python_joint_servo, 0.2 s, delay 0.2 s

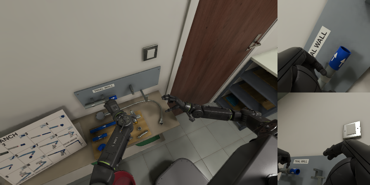R joints 12 46 -40 116 64 17 4, 496 -82 162, 55 79 -27, 50 -4 87, 81, tips 13 -11 103, 20 89 104, 5 90 105, -8 33 56, -18 33 51. L joints 87 44 -102 99 3 -55 81, 682 190 179, 63 18 -76, -78 19 -60, 19, tips 12 -17 105, 13 -62 106, 5 -36 62, -8 -34 55, -18 -33 50. Torso joints 688. Base. Camera 271 270 826, 48 -34 -81, -60 -80 -2
right.servo_j([0.216, 0.811, -0.698, 2.026, 1.114, 0.294, 0.067])
right.gripper.move(0.081)
right.move_thumb(0.013, -0.011, 0.103)
right.move_index(0.020, 0.089, 0.104)
right.move_middle(0.005, 0.090, 0.105)
right.move_ring(-0.008, 0.033, 0.056)
right.move_little(-0.018, 0.033, 0.051)
left.servo_j([1.514, 0.775, -1.772, 1.720, 0.061, -0.956, 1.413])
left.gripper.move(0.019)
left.move_thumb(0.012, -0.017, 0.105)
left.move_index(0.013, -0.062, 0.106)
left.move_middle(0.005, -0.036, 0.062)
left.move_ring(-0.008, -0.034, 0.055)
left.move_little(-0.018, -0.033, 0.050)
torso.move(0.688)
base.move(0.000, 0.000, 0.000)

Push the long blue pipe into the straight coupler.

right.servo_j([0.217, 0.811, -0.699, 2.025, 1.114, 0.294, 0.067])
right.move_thumb(0.013, -0.010, 0.103)
right.move_ring(-0.008, 0.034, 0.055)
right.move_little(-0.018, 0.033, 0.050)
left.servo_j([1.545, 0.862, -1.863, 1.621, 0.439, -0.747, 1.133])
left.gripper.move(0.021)
left.move_thumb(0.012, -0.016, 0.105)
left.move_index(0.012, -0.062, 0.106)
left.move_middle(0.005, -0.036, 0.063)
left.move_ring(-0.009, -0.034, 0.055)
